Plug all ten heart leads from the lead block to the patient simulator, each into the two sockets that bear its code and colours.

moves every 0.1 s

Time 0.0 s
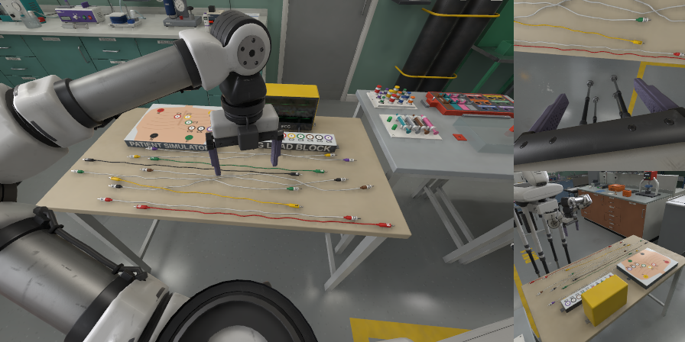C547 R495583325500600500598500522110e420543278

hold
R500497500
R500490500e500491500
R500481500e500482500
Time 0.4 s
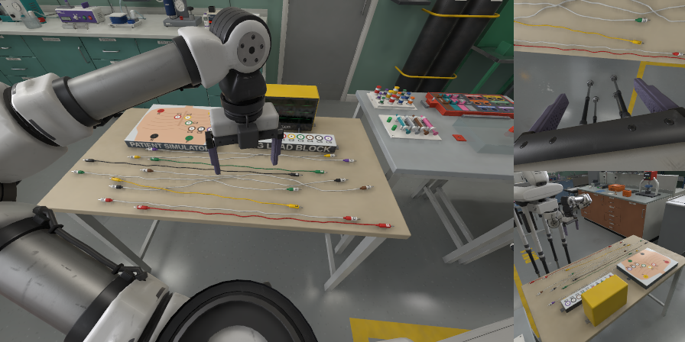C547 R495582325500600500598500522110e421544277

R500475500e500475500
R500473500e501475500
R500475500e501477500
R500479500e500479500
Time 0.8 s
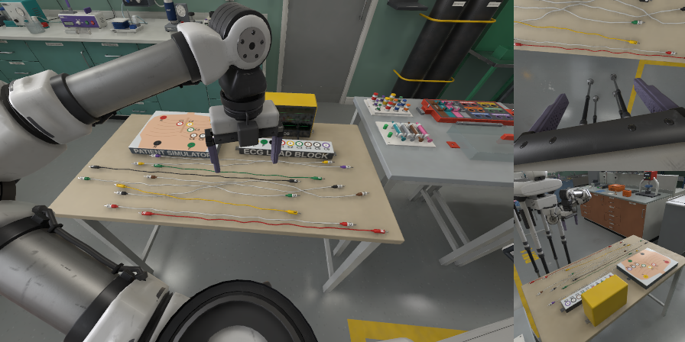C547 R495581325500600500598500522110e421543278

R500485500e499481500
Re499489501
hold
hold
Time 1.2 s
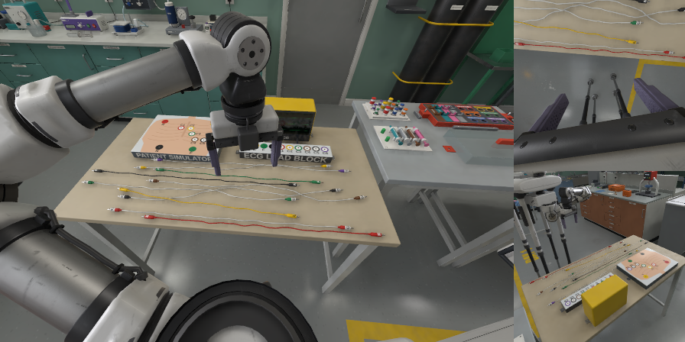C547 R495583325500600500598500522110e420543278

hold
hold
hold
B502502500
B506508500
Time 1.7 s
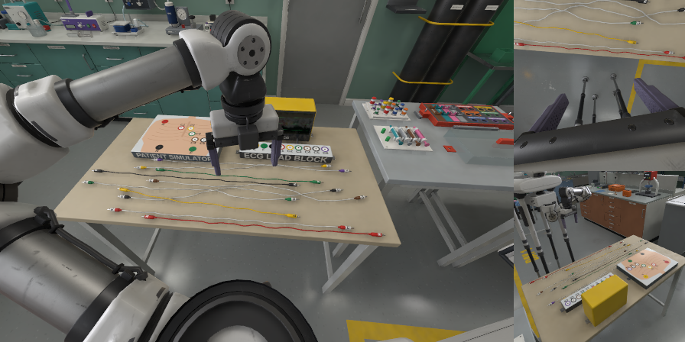C547 R495583325500600500598500522110e420543278

B512515500
B518523500
B523529500
B527535500
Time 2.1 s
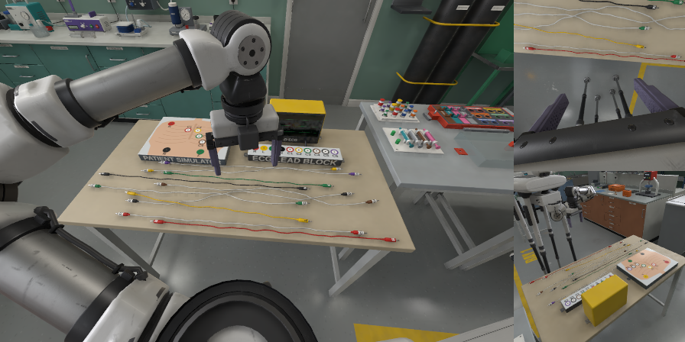C547 R495583325500600500598500522110e422543277

B531539500
B533542500
B534543500
B534543500
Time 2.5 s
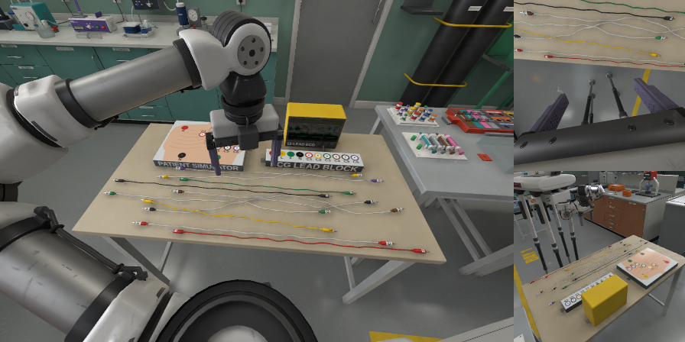C547 R495583325500600500598500522110e423543276

B533542500
B531539500
B528535500
B524530500
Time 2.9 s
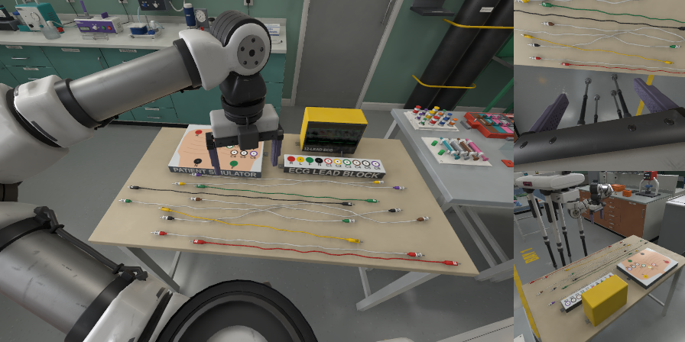C547 R495583325500600500598500522110e421543278

B519525500
B514518500
B508510500
hold
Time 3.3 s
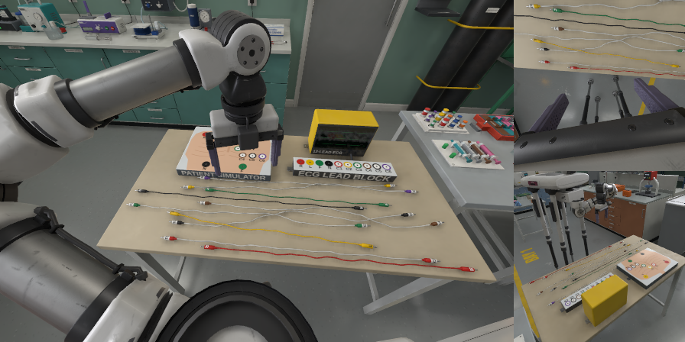C547 R495583325500600500598500522110e421543278

hold
hold
hold
hold
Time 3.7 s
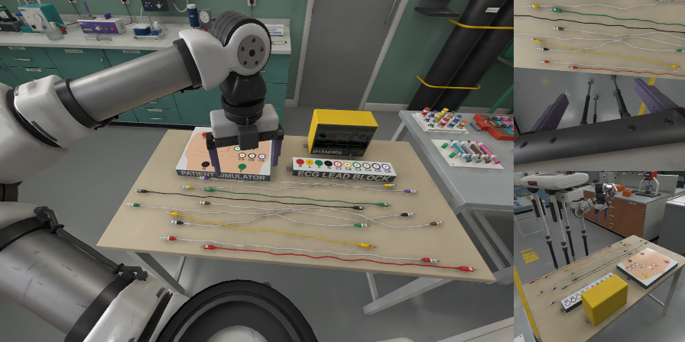C547 R495583325500600500598500522110e421543278

hold
hold
R508504498499499500460
R519508496498497499460
R535515493496494499460
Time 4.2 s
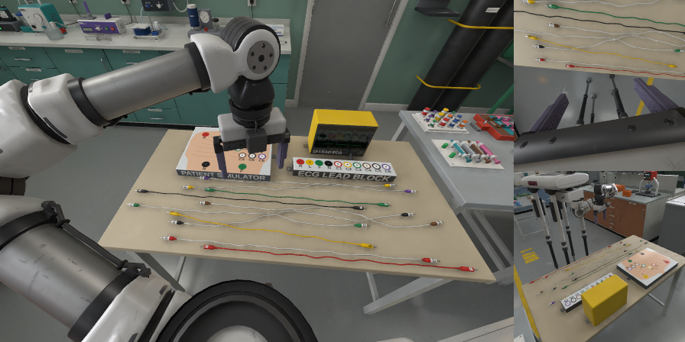C547 R500585324501600498597500524110e422542280

R547520491494491498500e520504540
R555525489491489497460e526509549
R559526489490488496460e529521555
R560526489490486496460e532518550
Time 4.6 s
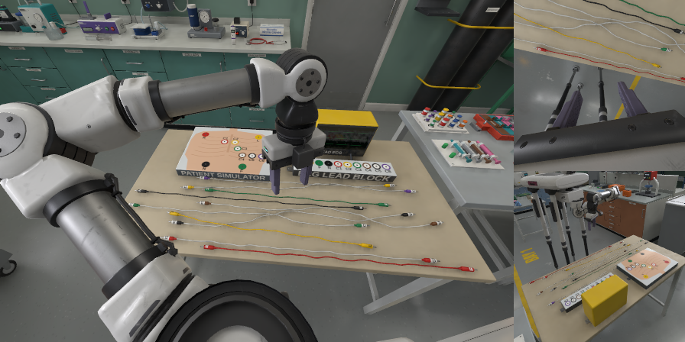C547 R519593321504599488593500537060e432545298

R561526488490485495460e533514543
R561526488490484493472e533509534
R560525489489484492500e532511531
R559525489489483492500
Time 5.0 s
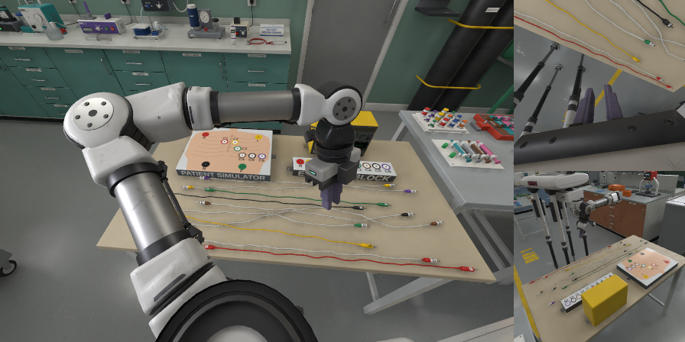C547 R546605315517595474581501558018e445550314

R559525490490483491500
R560525490491483490500
R560524490491482489500
R559525490491482489500
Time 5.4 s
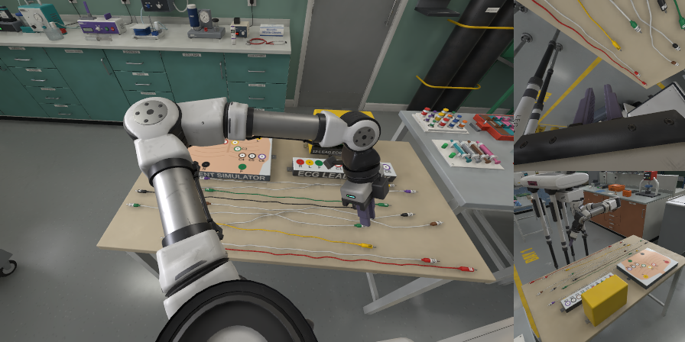C547 R570616311536588469565501576018e458557324

R558525490492482489500
R559525491493482488500
R559524491494482488500
R559525491494483488500
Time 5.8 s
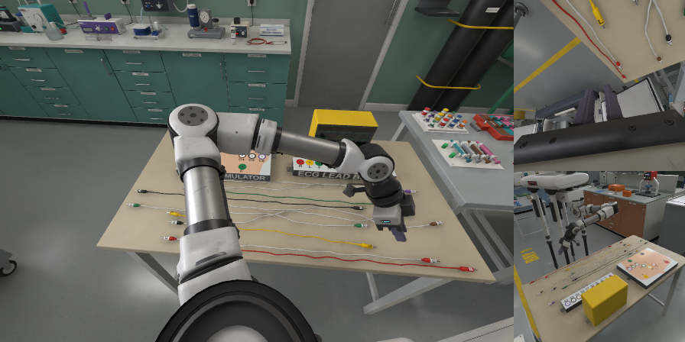C547 R594626307555578471545501589018e471563330

R559525491495483488500
R556524492496484488500
R552522492497486489500e547500506
R551522493498487490500e540529507
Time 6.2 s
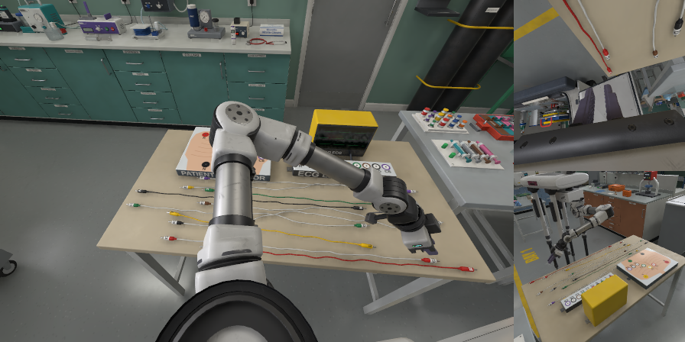C547 R615636303571568480527501596018e489564334

R552523493499487490500
R550525495499487491500
R545526496499489492500
R536524497500491494500
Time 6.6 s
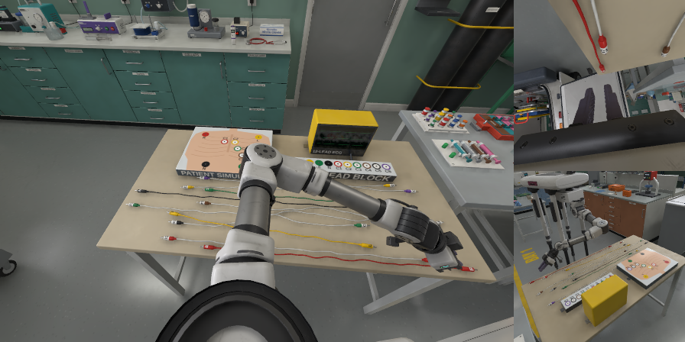C547 R635647298580559489513501599018e503591334

R525519499500494496500
R514512501501496498500
hold
hold
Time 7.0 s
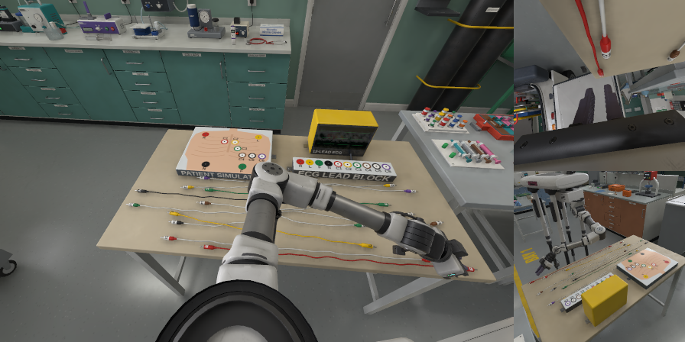C547 R640651298582557493509500600018e508603331

hold
hold
R510504500
R520510500
R529517499500501500500e529503494
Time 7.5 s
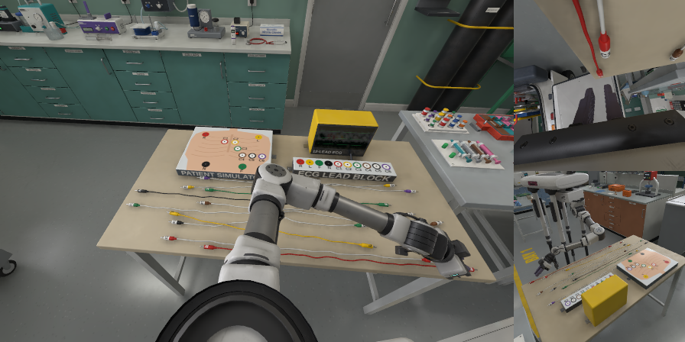C547 R643653298582557493509500600018e511604331

R531521500
R525522500500501500500
R514520500
R506514500
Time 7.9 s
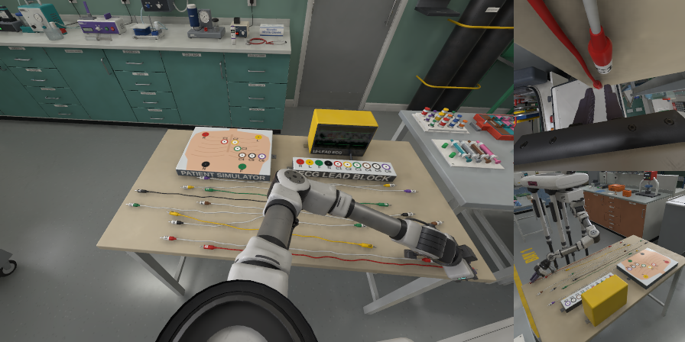C547 R653661298581557492510500599018e521607328

R502509500500500500483
R501505500
hold
hold
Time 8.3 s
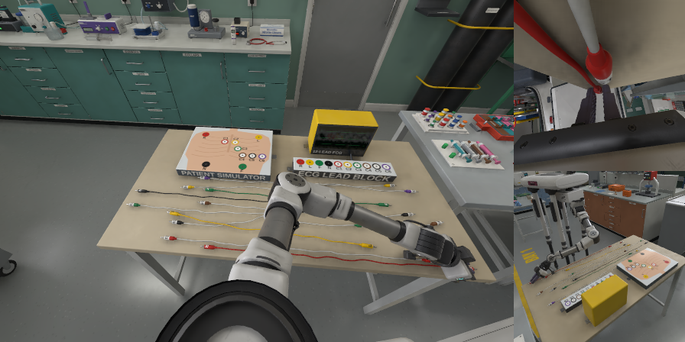C547 R654662299582557492510499600012e521608327

hold
hold
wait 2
R499496499
R496485501499501503500
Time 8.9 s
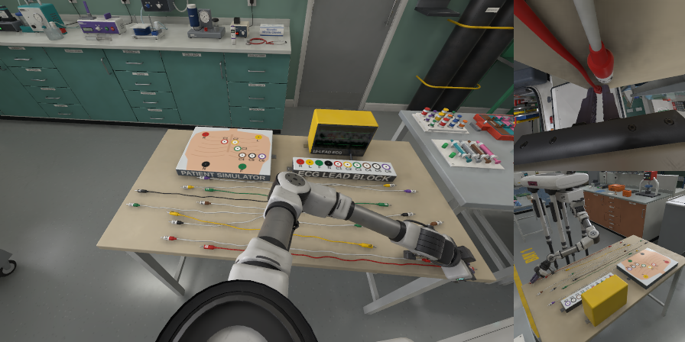C547 R653661298581557492510500600011e521608327

R489467509500504507500e502441515
R481457516501508511500
R473460524503510513500
R468471528503510513500e478461508
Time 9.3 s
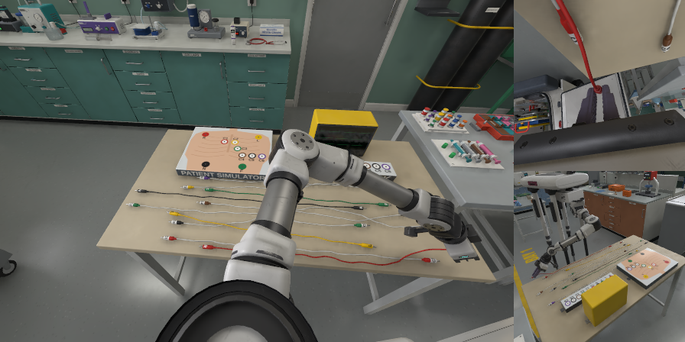C547 R645646307571569487519499598011e521579333

R463480533503511515500e471495507
R457487537503514517500
R454490541506516518500
R452494542508516519500
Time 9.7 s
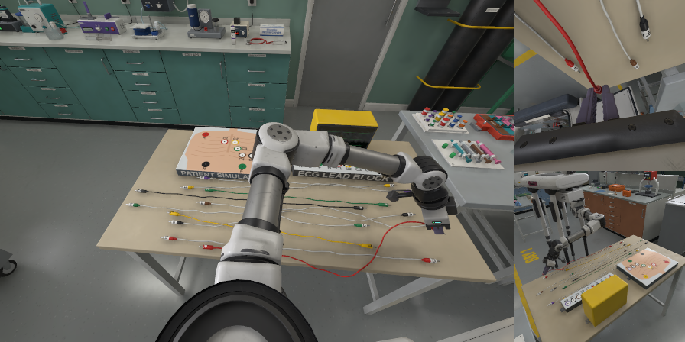C547 R628641322551584481537499593011e510577335

R452495544509516520500
R453496544510516520500
R453496544511517520500
R453496543513517520500
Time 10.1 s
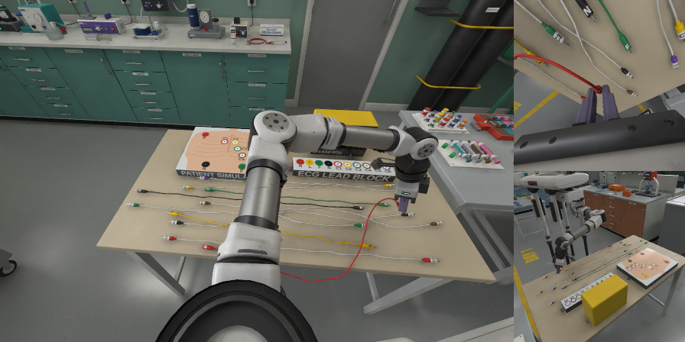C547 R610639339523596485557500582011e508569334

R453496544515517519500
R453497544516516518500
R452497545516516517500
R453496544517516516500
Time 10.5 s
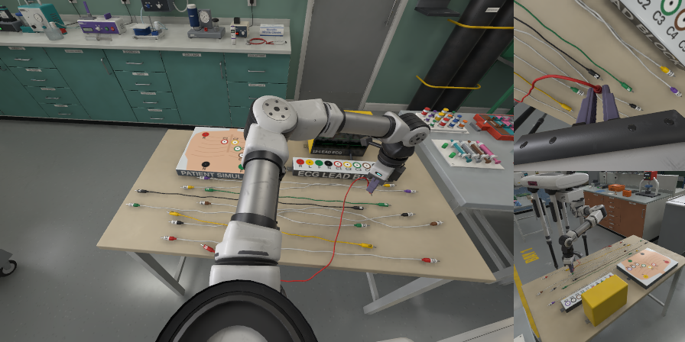C547 R590638356497600503574500567011e507561333

R453496545518516514500
R453496545518516513500
R452495546517515511500
R452495546517515510500
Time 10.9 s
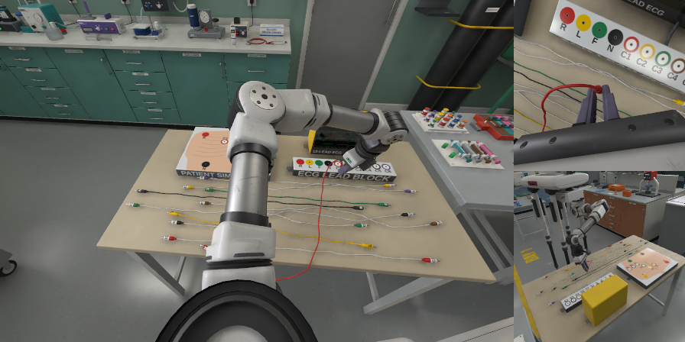C547 R574636372485595526586500552011e500554332

R451495547517514509500e468491497
R450496547517513507500e465498498
R453501544514511505500e465500497
R460510538511509504500e472504498
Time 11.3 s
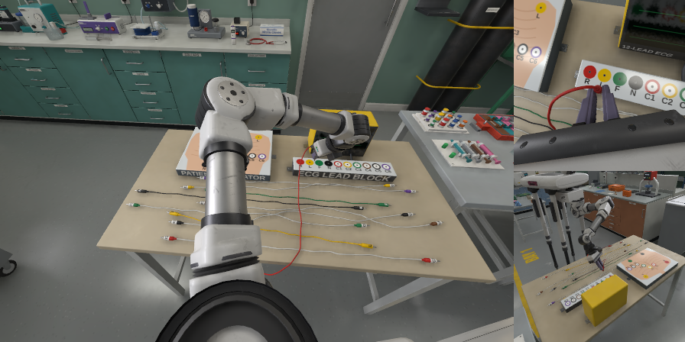C547 R552635392482585550594500533011e486551331

R471516529507506502500
R483519517
R491515508
R498508503
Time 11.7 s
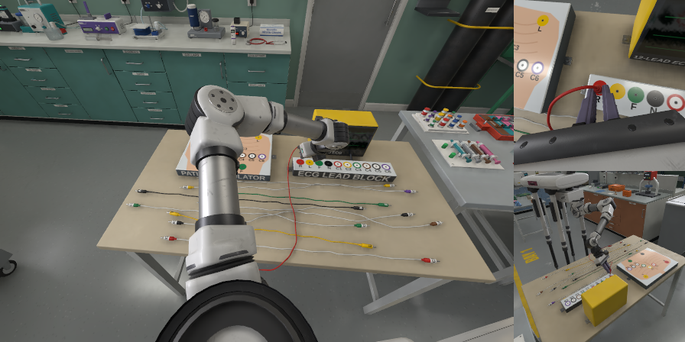C547 R545642398483582555596500530011e481555331

hold
hold
R500500499
hold
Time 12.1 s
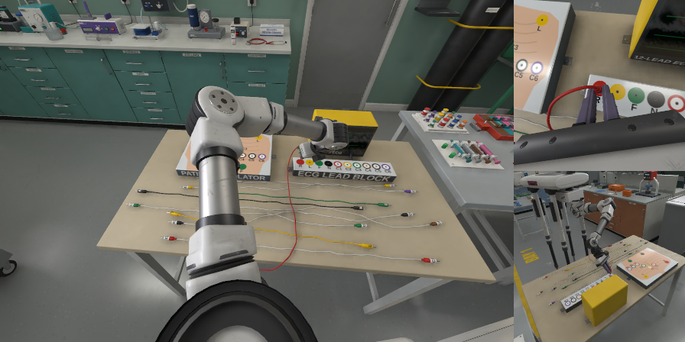C547 R545642398483582554596500530011e481556331

R499501500
R497505504
R495509507
R496510506
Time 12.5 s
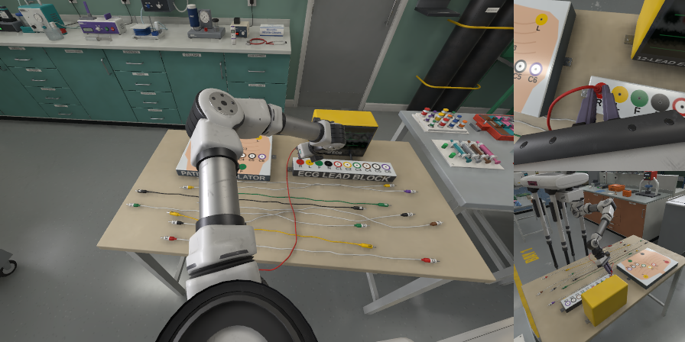C547 R544644400483582554595500530011e481557331

R499509502
R500510500
R500514500
R500518500
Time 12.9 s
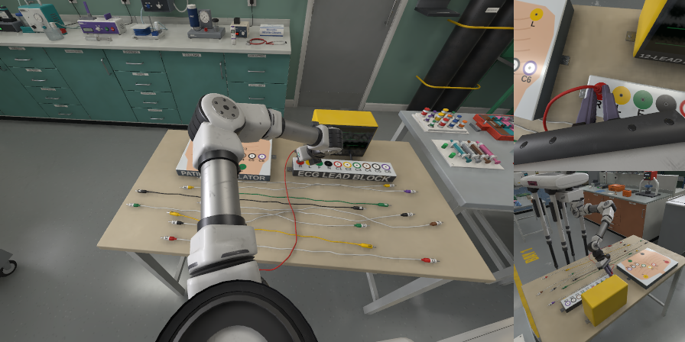C547 R544649400483582555596500530011e481559332

R500520500
R500518500
R500513500
R499506500
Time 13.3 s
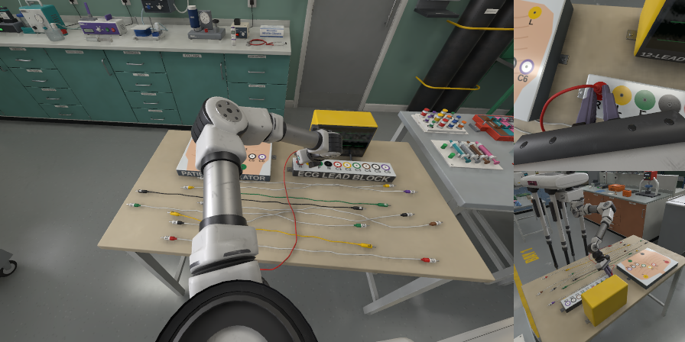C547 R544651401483581556596500530011e483561333

R499499500
R499498500
hold
hold
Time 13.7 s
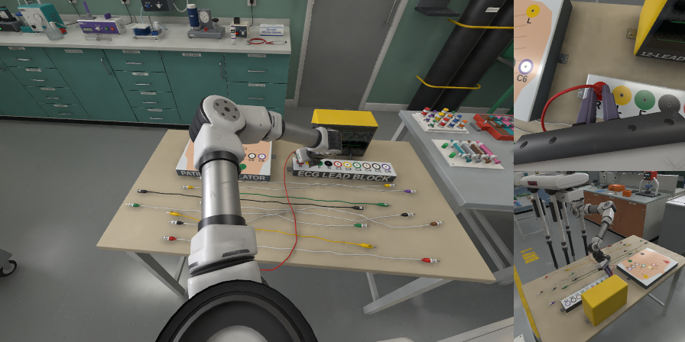C547 R544650400484582554596500529011e482561332

R500499500
hold
hold
hold
R500500500
hold
hold
hold
R500500500500500500510
R500500500500500500506
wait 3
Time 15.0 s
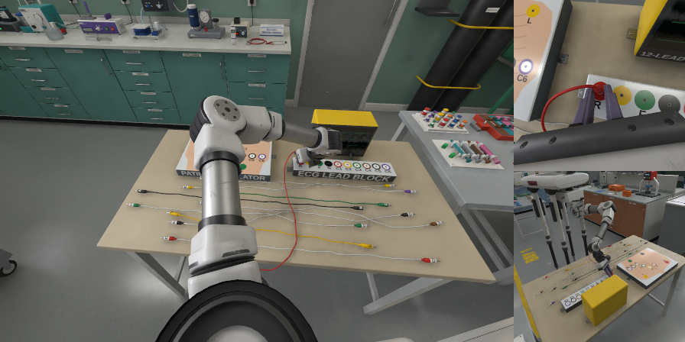C547 R544650400483582554596500530017e482561332

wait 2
R501494496
R503485490
R506471481497498499500
R508461472493495498500
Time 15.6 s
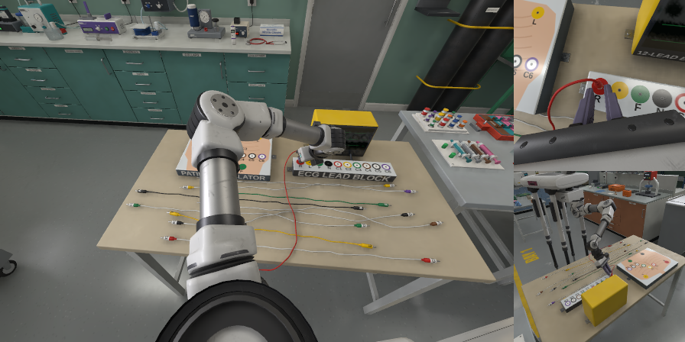C547 R545645397483583553595500531017e481557331

R512458463486491496500
R515463455480487493500
R517474451477484489500
R518485449475482487500
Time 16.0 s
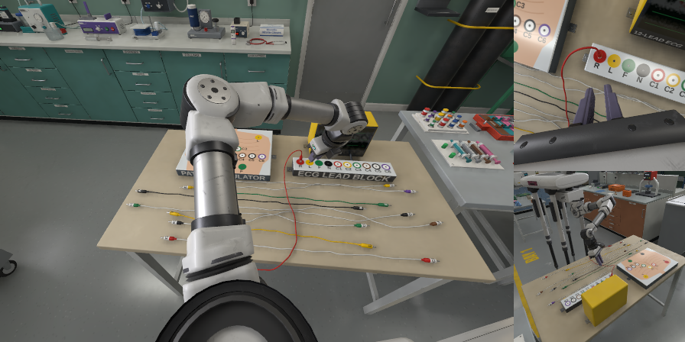C547 R551630380485594530589499546017e479550329

R518494450475481485500
R518500451475481483500
R517505453476481481500
R517509455477480480500
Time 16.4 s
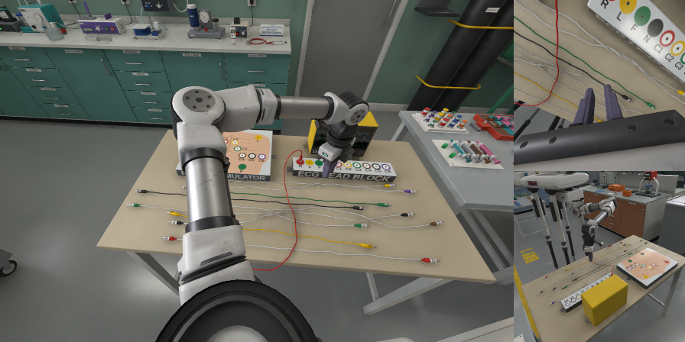C547 R558629361504600496574499567017e473556329

R516513456479480478500
R515517457481480477500
R514521459483481476500
R514524460484481475500
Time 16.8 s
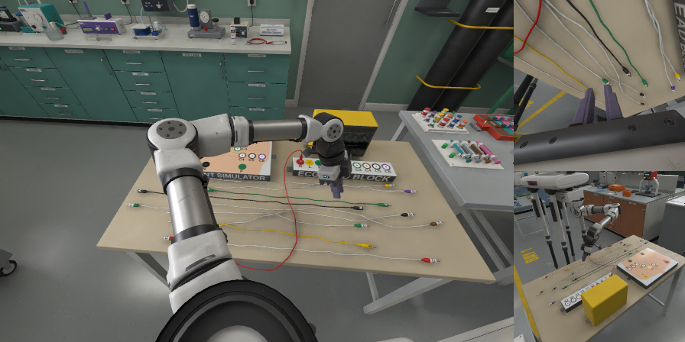C547 R565636343538590477553500585017e458572326

R514527460487481475500
R514529459489481475500
R514529461492483477500
R512528465494486481500e477543473
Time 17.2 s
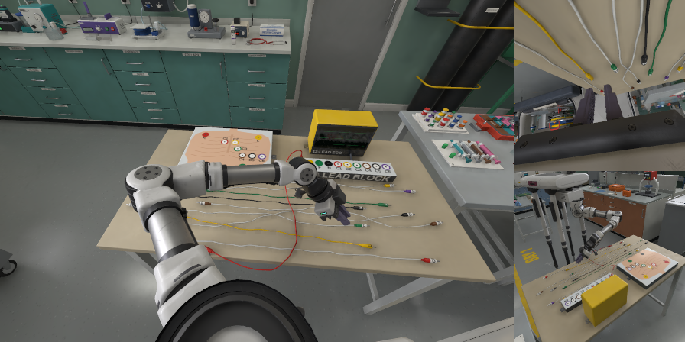C547 R570647327571567479529500596017e443594316

R509523473496490487500e487527482
R506517481498494493500e495514491
R503510490e499506497
R501504496500499500500
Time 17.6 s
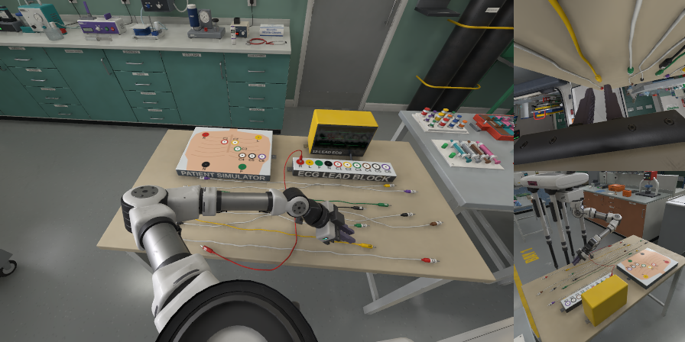C547 R573654318580557484520500598017e439601311

hold
hold
R510502498
R520505496
